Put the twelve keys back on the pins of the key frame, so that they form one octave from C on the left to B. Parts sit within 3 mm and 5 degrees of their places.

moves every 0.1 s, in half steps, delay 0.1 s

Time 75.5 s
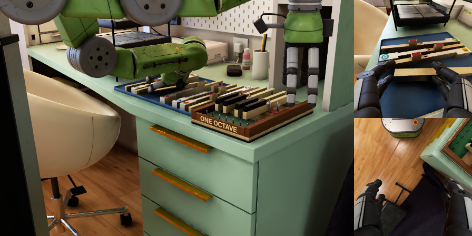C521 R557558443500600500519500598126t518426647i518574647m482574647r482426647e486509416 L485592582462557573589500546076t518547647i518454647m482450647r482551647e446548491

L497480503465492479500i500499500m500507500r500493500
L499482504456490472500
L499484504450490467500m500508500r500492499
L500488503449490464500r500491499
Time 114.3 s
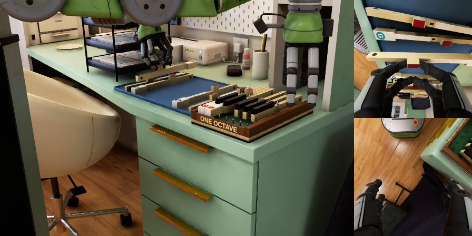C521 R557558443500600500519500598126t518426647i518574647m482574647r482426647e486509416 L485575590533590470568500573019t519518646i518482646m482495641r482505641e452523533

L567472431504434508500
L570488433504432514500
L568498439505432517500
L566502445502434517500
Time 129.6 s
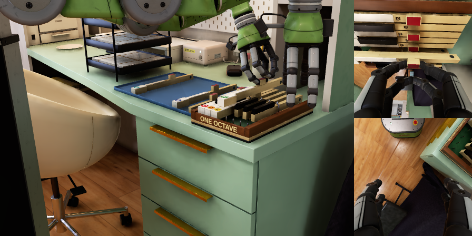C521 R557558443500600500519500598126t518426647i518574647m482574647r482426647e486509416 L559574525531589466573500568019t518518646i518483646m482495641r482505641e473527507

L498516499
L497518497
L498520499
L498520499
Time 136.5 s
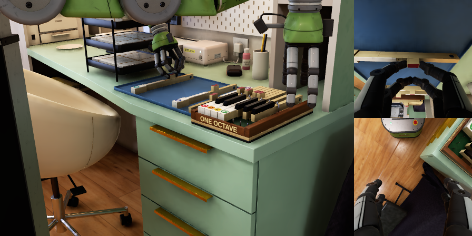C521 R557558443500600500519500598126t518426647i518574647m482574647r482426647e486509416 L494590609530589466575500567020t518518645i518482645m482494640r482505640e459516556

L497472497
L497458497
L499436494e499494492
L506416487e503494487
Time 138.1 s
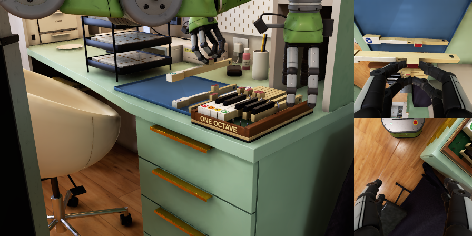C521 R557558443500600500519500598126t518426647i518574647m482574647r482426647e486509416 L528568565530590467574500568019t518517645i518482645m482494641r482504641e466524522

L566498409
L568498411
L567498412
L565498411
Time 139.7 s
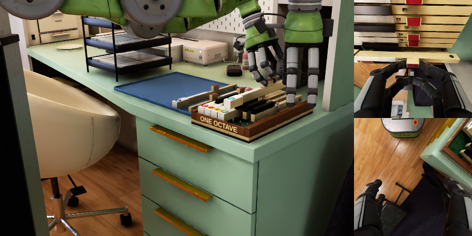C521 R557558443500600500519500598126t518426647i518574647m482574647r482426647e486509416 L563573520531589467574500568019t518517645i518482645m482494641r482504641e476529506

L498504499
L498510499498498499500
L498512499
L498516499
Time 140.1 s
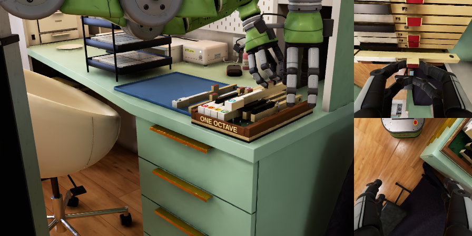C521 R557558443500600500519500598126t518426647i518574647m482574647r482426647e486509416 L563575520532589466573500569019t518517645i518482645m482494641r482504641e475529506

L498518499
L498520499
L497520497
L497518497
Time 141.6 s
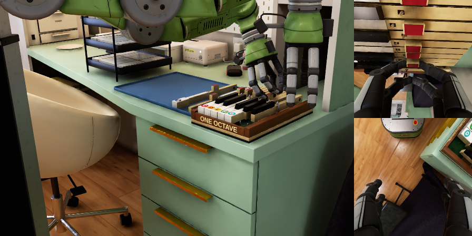C521 R557558443500600500519500598126t518426647i518574647m482574647r482426647e486509416 L564583520532589466573500569024t518519646i518479646m482492642r482506642e475532506

Lt500502500i500498500m500498500r500502500
hold
Lt500501500m500499500
L496494499m500492502r500509503
L496488499t500501501m500490504r500512504
L497476500m500490504r500512504
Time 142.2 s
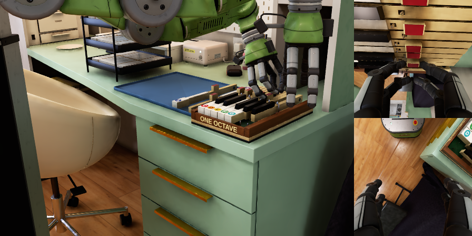C521 R557558443500600500519500598126t518426647i518574647m482574647r482426647e486509416 L563583520532589466573500569027t518521646i518478646m482487643r482512643e475532506

L497462500t500501501m500493503
L485458519r500505501
L465466546t500501500r500503501
L449478569
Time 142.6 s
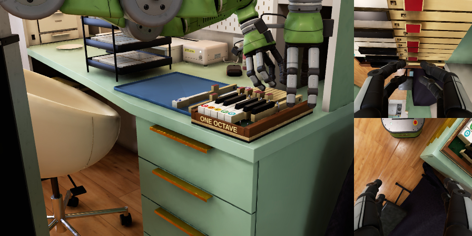C521 R557558443500600500519500598126t518426647i518574647m482574647r482426647e486509416 L562576523532589466573500569029t518522647i518478646m482478646r482521646e475530506

L441488581500502500500m500499500
L439496587
L438500589502502501500
L436500587
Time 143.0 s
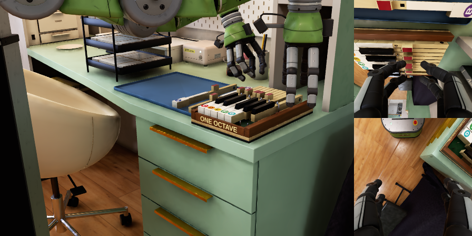C521 R557558443500600500519500598126t518426647i518574647m482574647r482426647e486509416 L549574541532588466573500568029t518523647i518478646m482478647r482523647e471529511

L436498587502502501500
L439500584
L441502581502502501500
L450508568
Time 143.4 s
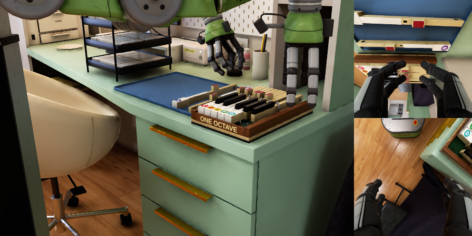C521 R557558443500600500519500598126t518426647i518574647m482574647r482426647e486509416 L537574559531589466574500567029t518523647i518478646m482477647r482523647e469527519

L462514549
L476520529
L487518515
L493512505
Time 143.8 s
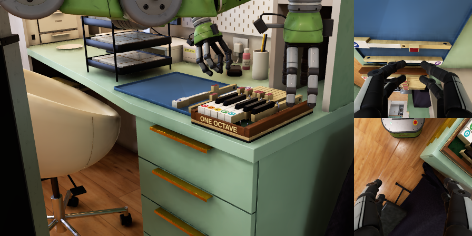C521 R557558443500600500519500598126t518426647i518574647m482574647r482426647e486509416 L530578569530589466575500567029t518523647i518478646m482477647r482523647e468526525

hold
hold
hold
L500512497t500503500i500496501m500496500r500504500
L501526498
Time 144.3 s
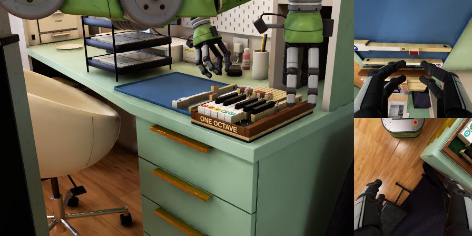C521 R557558443500600500519500598126t518426647i518574647m482574647r482426647e486509416 L529579569530589466575500567029t518523647i518478646m482477647r482523647e468527526

L501534498r500503500
L498530499503500500500
L497526497
L497520497
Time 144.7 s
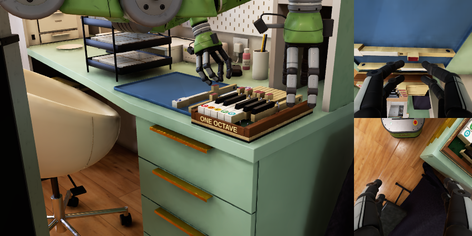C521 R557558443500600500519500598126t518426647i518574647m482574647r482426647e486509416 L530586569530589466575500567036t518526647i518474647m482474647r482526647e468529526

L498514499500500500500
L498508499
hold
L498500499
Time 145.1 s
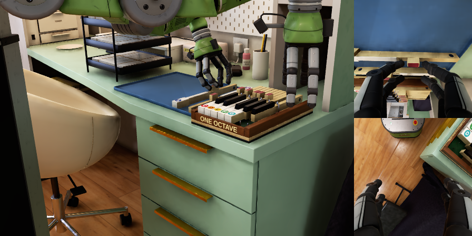C521 R557558443500600500519500598126t518426647i518574647m482574647r482426647e486509416 L530590569530589466575500567036t518526647i518474647m482473647r482526647e469530526

hold
hold
Lt500497500i500504500m500503500r500497500
Lt500491500i500509500m500508500r500491500
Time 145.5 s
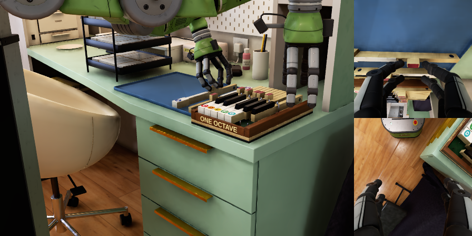C521 R557558443500600500519500598126t518426647i518574647m482574647r482426647e486509416 L530590569530589467575500567036t518526647i518474647m482474647r482526647e469530526

Lt500497500i500502500m500503500r500497500
Lt500491497i500513496m500512496r500487496
Lt500482492i500526488m500526489r500474489
Lt500473487i500538479m500537481r500463480
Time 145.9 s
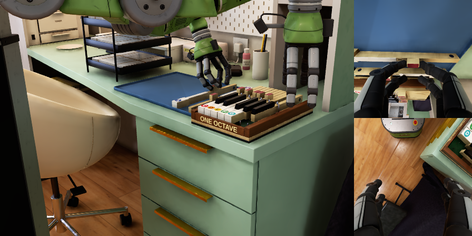C521 R557558443500600500519500598126t518426647i518574647m482574647r482426647e486509416 L530590569530589467575500567022t518519646i518481646m482483645r482516645e469530526

Lt500473486i500538479
L497490500t500472486m500522487r500478487
L497482500m500522488
L497470497t501473487
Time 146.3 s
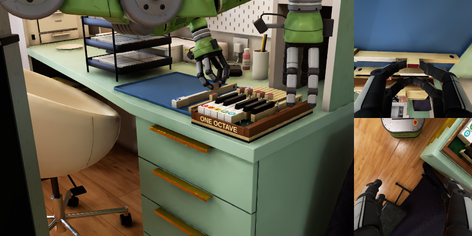C521 R557558443500600500519500598126t518426647i518574647m482574647r482426647e486509416 L530589569530589467575500567019t518517645i518482646m482495640r482505641e468530526

L498456496i500538479
L498436496
L505422491
L520424470
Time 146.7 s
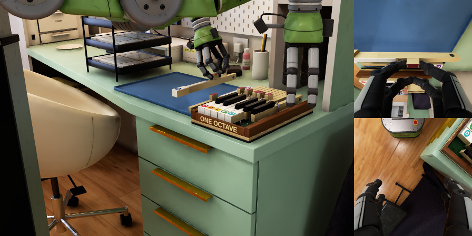C521 R557558443500600500519500598126t518426647i518574647m482574647r482426647e486509416 L530579569530589467574499567019t519517645i518482646m482495641r482505641e468527525

L534436445
L548460426
L556482416
L558496413498498499500
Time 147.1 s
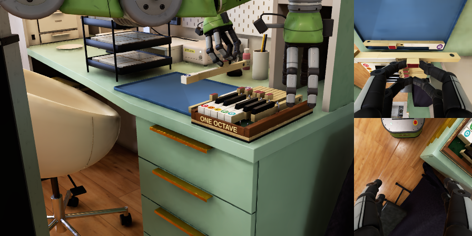C521 R557558443500600500519500598126t518426647i518574647m482574647r482426647e486509416 L538568557530590467575500567019t519517645i518482646m482495641r482505641e470524520

L557498415498498499500
L555498413
L557498415
L557498415
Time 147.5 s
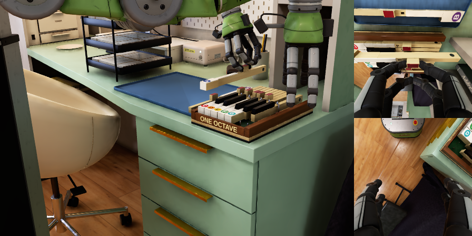C521 R557558443500600500519500598126t518426647i518574647m482574647r482426647e486509416 L551568539530589467574500567019t519517645i518482646m482495641r482505641e472525513

L557498415498498499500
L553500419
L547504427
L534510445
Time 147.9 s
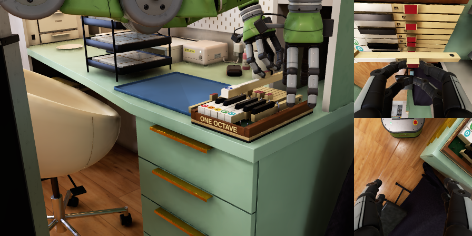C521 R557558443500600500519500598126t518426647i518574647m482574647r482426647e486509416 L563568522530589467573500568019t519517645i518482646m482495641r482505641e476526508

L522518464
L510518482t499474487i501538478
L501516493i501538478
Li501538478
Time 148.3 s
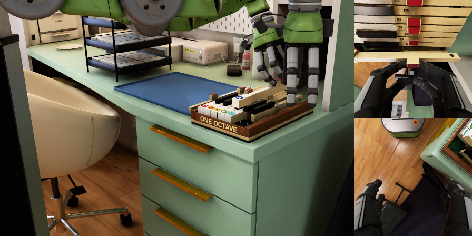C521 R557558443500600500519500598126t518426647i518574647m482574647r482426647e486509416 L568572515531589467573500568019t518517645i518482646m482495641r482505641e478527505

Li501538478
Li501538478
Li501538478
L498500499i501538478
L498504499500498500500i501538478
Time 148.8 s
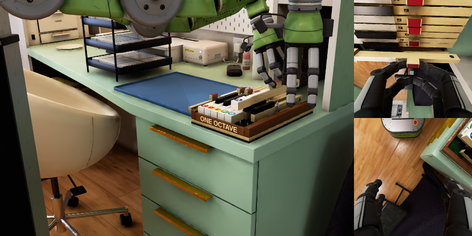C521 R557558443500600500519500598126t518426647i518574647m482574647r482426647e486509416 L568573515531589467573500568019t518517645i518482646m482495641r482505641e478528505

L500508497i501538478
L500512497i501538478
L498516499502500501500i501538478
L498518499i501538478
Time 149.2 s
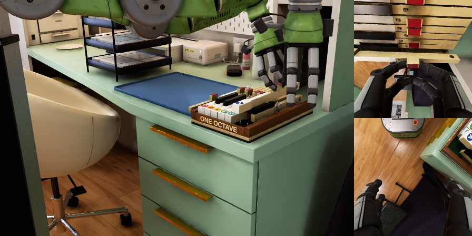C521 R557558443500600500519500598126t518426647i518574647m482574647r482426647e486509416 L568575515531589467573500569019t518517645i518482646m482495641r482505641e478528505

L498518499500500500500i501538478
L498518499i501538478
L496520499i501538478
L496516499i501538478
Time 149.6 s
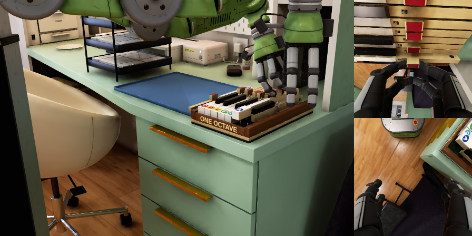C521 R557558443500600500519500598126t518426647i518574647m482574647r482426647e486509416 L568580515530589467573501569019t518517645i518482646m482495641r482505641e478529505

L498512499i501538478
L498510499i501538478
L498508499i501538478
Li501538478
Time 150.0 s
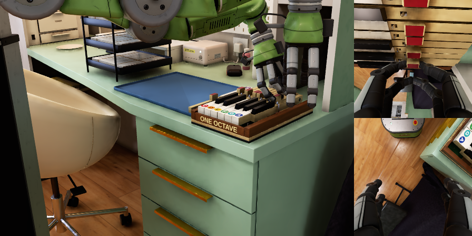C521 R557558443500600500519500598126t518426647i518574647m482574647r482426647e486509416 L568583515530589467573500569019t518517645i518482646m482495641r482505641e478530505

Li501538478
Li501538478
Li501538478
Lt500480491i501530485m500517490r500482490
Lt500493497i500511496m500506497r500494497
Lt500501500i500499500m500499500r500501500
Lt500501500
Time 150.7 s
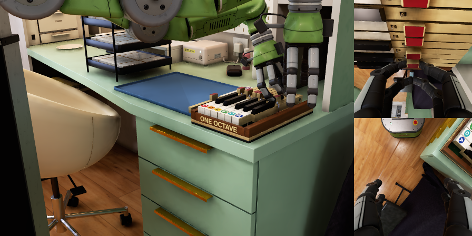C521 R557558443500600500519500598126t518426647i518574647m482574647r482426647e486509416 L568584515531589467573500569020t518518646i518482646m482495641r482506641e478531505

Lt500501500i500499500m500499500r500501500
Lt500502500i500499500m500498500r500502500
Lt500502500i500498500
hold
Lt500500499
Lt500499500
hold
L497490497t500499500
L497482497
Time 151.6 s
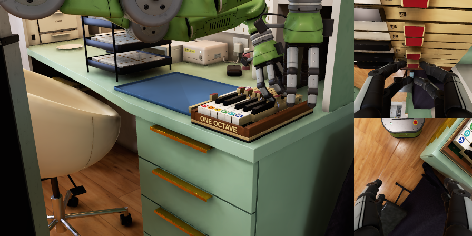C521 R557558443500600500519500598126t518426647i518574647m482574647r482426647e486509416 L568584515531589467573500569026t518521646i518479646m482491642r482509642e478531505

L496466502
L489456507i500501500m500498500r500501500
L463460524t500501501i500500501m500491503r500508503
L433472544t500502501m500489504r500511504
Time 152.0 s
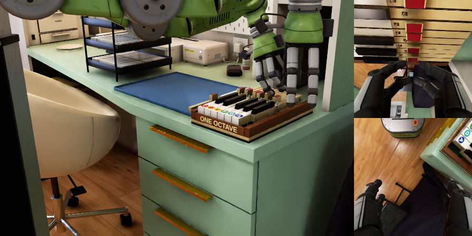C521 R557558443500600500519500598126t518426647i518574647m482574647r482426647e486509416 L567578516531589467573500569026t518520645i518478646m482491642r482509642e477529505

L416484558m500490504r500510504
L410494563i500499500m500493502r500507502
L407498563m500496501r500504501
L407500563500502500500t501501500
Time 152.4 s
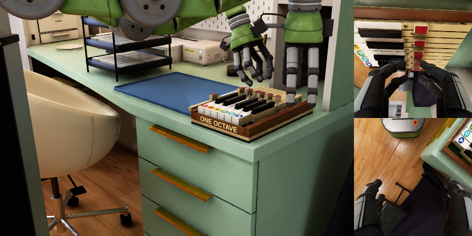C521 R557558443500600500519500598126t518426647i518574647m482574647r482426647e486509416 L552574527531589467573500569028t518522646i518478647m482480646r482520646e468530505

L411502562
L418506559r500501500
L434514546
L451520532
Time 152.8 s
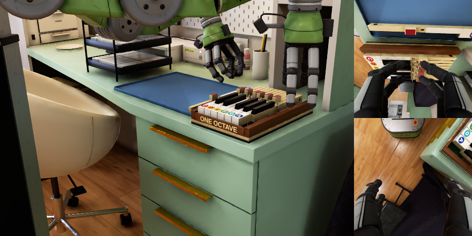C521 R557558443500600500519500598126t518426647i518574647m482574647r482426647e486509416 L534574540531589467573500568030t519523646i518477647m482478646r482522646e460530506

L472520518
L486518507
hold
hold
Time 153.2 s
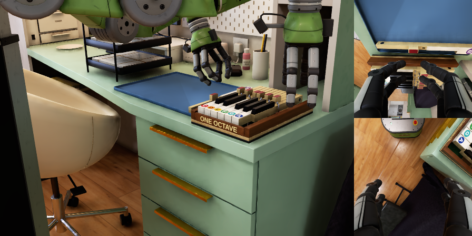C521 R557558443500600500519500598126t518426647i518574647m482574647r482426647e486509416 L527579545531589467573500568030t519523646i518477647m482478646r482523646e458531506

L498498499
hold
L497500500t500503500i500497500m500496500r500503500
L497514500r500504500
L497528500
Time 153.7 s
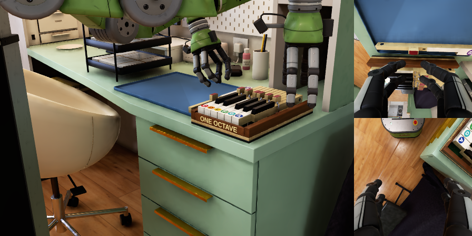C521 R557558443500600500519500598126t518426647i518574647m482574647r482426647e486509416 L527579545531589467573500568031t519523646i518476647m482477646r482523646e458532506

L498534499
L498530499
L498524499
L498520499
